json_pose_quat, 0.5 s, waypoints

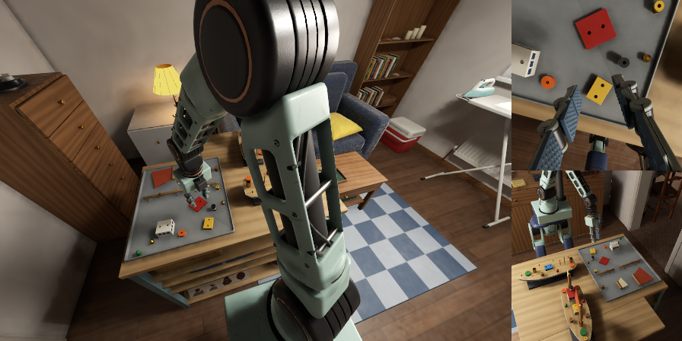R 440 211 988, 17 9 -98, 51 -86 1, 42. Base. Head -16 45. Camera -2 113 1533, 68 -19 -71, -27 -96 0
{"arm": {"position": [0.440, 0.211, 0.988], "rotation": [0.023, -0.960, -0.261, -0.096], "gripper": 0.042}, "base": [0.000, 0.000, 0.000], "head": [-0.277, 0.785]}

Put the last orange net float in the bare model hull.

{"arm": {"position": [0.403, 0.313, 0.906], "rotation": [0.023, -0.961, -0.263, -0.082]}}
